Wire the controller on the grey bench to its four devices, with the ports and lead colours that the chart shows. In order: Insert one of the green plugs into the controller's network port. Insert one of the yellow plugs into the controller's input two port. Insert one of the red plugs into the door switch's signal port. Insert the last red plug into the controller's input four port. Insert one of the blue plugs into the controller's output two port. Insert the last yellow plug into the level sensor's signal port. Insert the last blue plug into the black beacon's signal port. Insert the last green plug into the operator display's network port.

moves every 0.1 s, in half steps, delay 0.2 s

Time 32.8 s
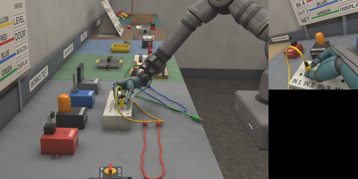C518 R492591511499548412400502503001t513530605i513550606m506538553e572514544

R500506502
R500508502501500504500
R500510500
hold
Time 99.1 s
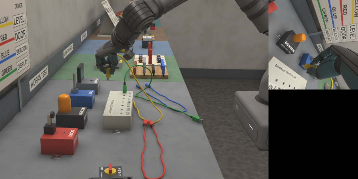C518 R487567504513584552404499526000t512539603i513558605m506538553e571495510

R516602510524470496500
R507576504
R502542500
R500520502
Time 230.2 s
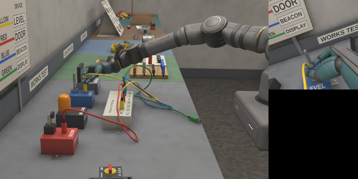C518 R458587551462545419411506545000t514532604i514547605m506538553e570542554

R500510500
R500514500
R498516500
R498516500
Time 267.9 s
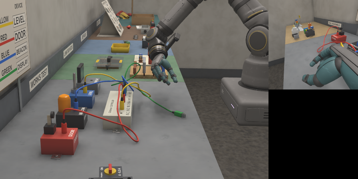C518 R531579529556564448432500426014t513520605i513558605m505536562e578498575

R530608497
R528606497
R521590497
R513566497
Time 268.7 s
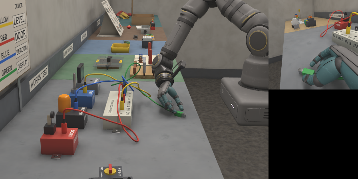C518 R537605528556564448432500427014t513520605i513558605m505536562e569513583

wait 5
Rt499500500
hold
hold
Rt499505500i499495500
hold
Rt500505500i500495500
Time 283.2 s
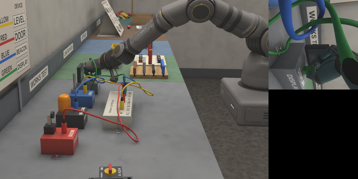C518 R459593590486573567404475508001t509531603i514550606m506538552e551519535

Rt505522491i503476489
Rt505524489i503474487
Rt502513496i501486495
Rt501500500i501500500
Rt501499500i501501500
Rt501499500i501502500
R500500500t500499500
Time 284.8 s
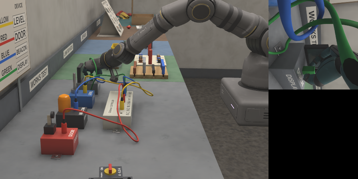C518 R459593590486573567404474508011t512523604i513556605m506537561e551519535

R501496494
R503486480e509490482
R510470467
R521456464
R536450470
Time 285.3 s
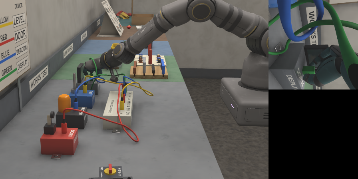C518 R459592589486573567404474508011t512523604i513556605m506537562e552518533

R553450478
R567456486
R579462491
R580470495
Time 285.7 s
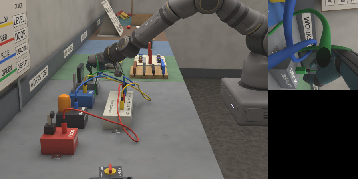C518 R466584584486573567404474507011t512523604i513556605m506537562e559508530

R571478497m500500501
R550486498
R527492498
hold
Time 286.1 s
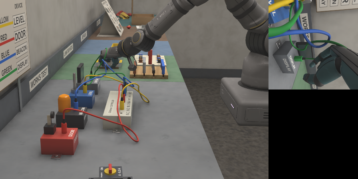C518 R478579583486573567404474507011t512523604i513556605m506537562e567499531

hold
hold
hold
hold
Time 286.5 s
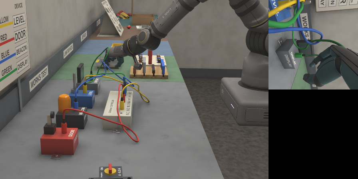C518 R480579582486573567404474508011t512523604i513556605m506537563e568498531

R515500499500502492500t501497500i500503500
R531500499499506481500
R550500498498508473500t500498500
R561502496498510467500
R571500495497512464500
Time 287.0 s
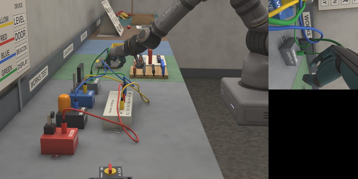C518 R484579582493574567402482510014t513520604i513558605m506537563e570497530

R578494495496514466500
R584482494495514470500
R584468494498512477500
R575446496498508483500
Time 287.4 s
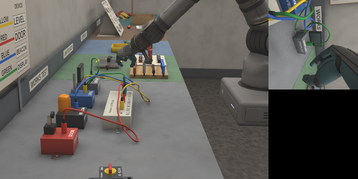C518 R497578581512575565402501517015t513520604i513559605m506537563e577491532

R564426499
R547424501
R534436502500502498500
R518460500500502498500
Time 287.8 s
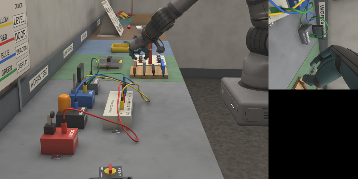C518 R509568580519575564402508520015t513520604i513559605m506537563e590484539

hold
hold
R500498502
hold
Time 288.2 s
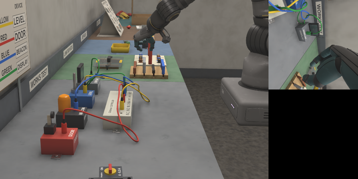C518 R512563580520574564403509521015t513520604i513559605m506537563e595483541

hold
hold
hold
hold
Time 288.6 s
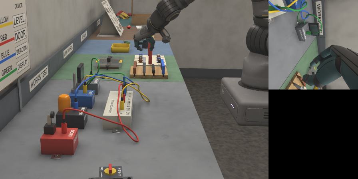C518 R512563580520574564403509521015t513520604i513559605m506537563e595483541

hold
hold
hold
hold
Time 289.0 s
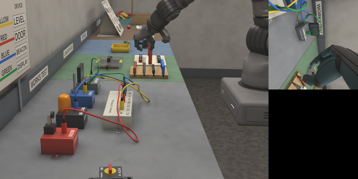C518 R512563580520574564403508521015t513520604i513559605m506537563e595483541

done
